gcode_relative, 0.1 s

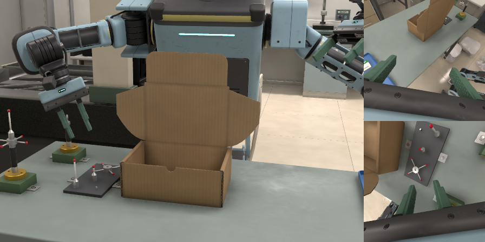R 539 -276 113, 5 39 -92, 43 -84 -33, 36. L 356 346 288, 45 -64 -63, -86 -50 -10, 110. Base. Camera 1568 142 452, -95 -15 -28, -16 99 1

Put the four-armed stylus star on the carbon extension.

T1 G91 G1 X1.7 Y13.6 Z-7.3 A2.0 B-4.8 C8.4 S35.7
